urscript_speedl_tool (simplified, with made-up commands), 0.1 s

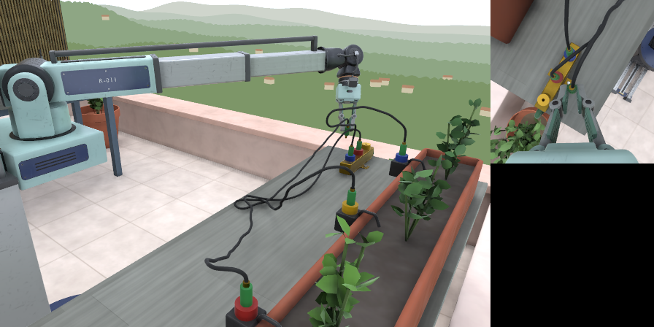R 333 356 1151, -4 89 -45, -100 0 9, 14. Base. Camera 477, 0 39 92, 100 -1 0

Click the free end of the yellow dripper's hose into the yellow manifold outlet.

speedl(in_tool([-0.061, -0.163, -0.014, 0.16, 0.56, -0.26]), a=5)
rq_move(255)
set_base([0.000, 0.000, 0.00])
